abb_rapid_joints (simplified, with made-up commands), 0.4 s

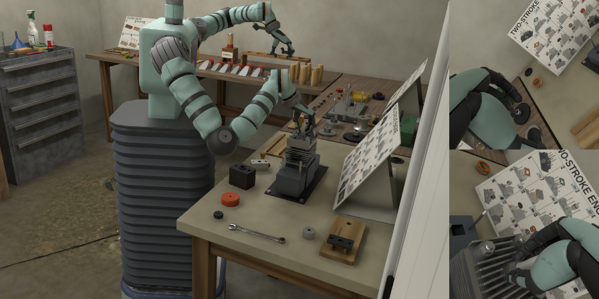R joints 33 33 -24 118 65 -115 74, 474 -162 196, 0 0 -100, 99 14 0, 10, tips 11 28 104, 17 49 104, 3 52 105. L joints 65 85 -41 129 106 -82 63, 418 221 364, 0 -1 -100, -91 42 0, 25, tips 14 -14 91, 13 -65 92, 5 -37 62. Torso joints 321. Base. Camera 257 -1465 694, -3 91 -41, 100 5 3
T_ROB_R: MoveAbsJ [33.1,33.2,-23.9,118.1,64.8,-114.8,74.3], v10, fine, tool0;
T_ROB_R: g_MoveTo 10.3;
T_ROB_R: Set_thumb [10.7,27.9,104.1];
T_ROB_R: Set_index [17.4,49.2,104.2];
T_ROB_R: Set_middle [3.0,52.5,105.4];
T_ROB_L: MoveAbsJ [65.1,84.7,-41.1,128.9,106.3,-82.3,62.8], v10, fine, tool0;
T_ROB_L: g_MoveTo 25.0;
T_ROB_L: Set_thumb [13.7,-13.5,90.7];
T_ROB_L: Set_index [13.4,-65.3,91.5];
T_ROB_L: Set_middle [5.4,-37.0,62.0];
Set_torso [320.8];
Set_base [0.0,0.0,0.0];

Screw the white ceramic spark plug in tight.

T_ROB_R: MoveAbsJ [34.1,27.8,-24.8,117.7,62.0,-130.4,95.7], v60, fine, tool0;
T_ROB_R: g_MoveTo 0.0;
T_ROB_R: Set_thumb [17.8,66.0,80.9];
T_ROB_R: Set_index [16.3,28.7,93.2];
T_ROB_R: Set_middle [4.1,36.0,96.7];
T_ROB_L: MoveAbsJ [65.4,84.6,-41.2,129.0,106.3,-82.6,63.2], v10, fine, tool0;
T_ROB_L: g_MoveTo 25.3;
T_ROB_L: Set_thumb [13.8,-13.5,91.1];
T_ROB_L: Set_index [13.4,-65.4,91.5];
T_ROB_L: Set_middle [5.4,-36.5,61.3];
